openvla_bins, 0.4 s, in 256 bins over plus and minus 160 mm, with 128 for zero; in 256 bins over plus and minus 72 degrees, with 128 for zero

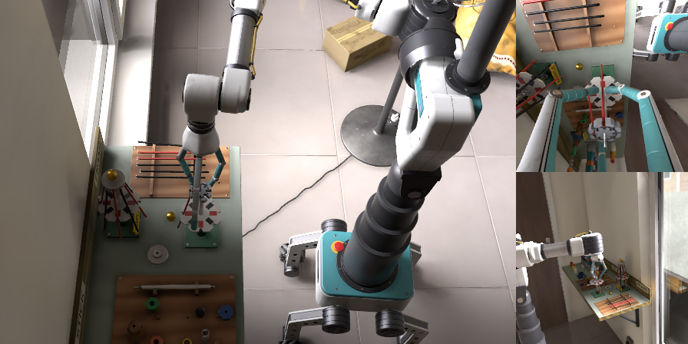R -139 42 1539, -7 70 71, 84 43 -34, 88, tips 0 -13 199, 11 7 200, -108 63 186. Base. Camera 1493, 6 -53 -84

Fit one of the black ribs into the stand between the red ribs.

128 113 127 128 130 131 129 128 128 128 128 128 128 128 128 128 128 128 128
